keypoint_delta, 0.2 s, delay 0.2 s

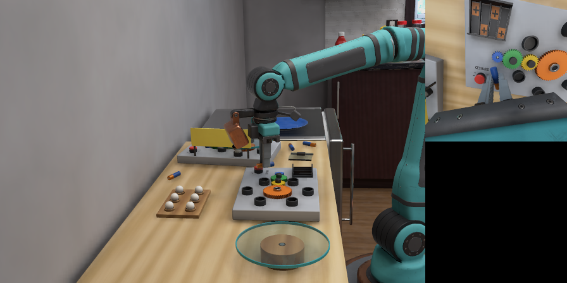R 122 457 1340, -2 100 4, 22 4 -97, 12. Camera 1392, -2 28 96, 100 6 0

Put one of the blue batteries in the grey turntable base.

R594505494515501480494498503
